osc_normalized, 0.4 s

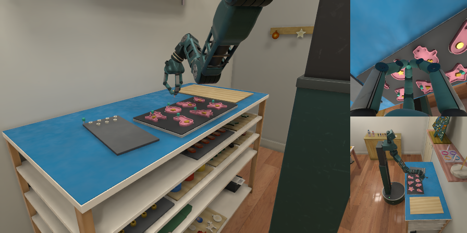R 535 -274 868, 0 1 -100, -88 -48 0, 7, tips 0 -12 152, 10 6 152, -10 6 152. Base. Camera -139 509 1115, 61 -71 -34, -76 -65 -1

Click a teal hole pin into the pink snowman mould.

[-0.035, -0.170, -0.127, 0.000, 0.000, 0.000, 1.00, 0.000, 0.000, 0.000, 0.000, 0.000, 0.000, 0.000, 0.000, 0.000, 0.000, 0.000, 0.000]
